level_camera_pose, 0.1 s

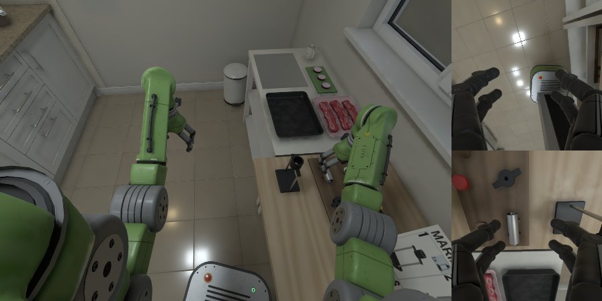R 407 668 386, -1 100 0, -100 -1 -8, 71, tips 18 -44 146, 18 42 146, -18 42 146, -18 -42 146. L -174 589 440, 0 100 0, 97 0 -22, 79, tips 18 48 147, 18 -47 147, -18 -47 147, -18 47 147. Base. Camera 831, 0 82 57, 100 0 0
R602667346499600500400499492071t500500500i500500500m500500500r500500500 L456647360500600500597500478079t500500500i500500500m500500500r500500500 B500500500

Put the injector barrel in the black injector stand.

R611676352500600501400500492074t500499500i500503500m500503500r500497500 L458647362500600500597500478079r500501499
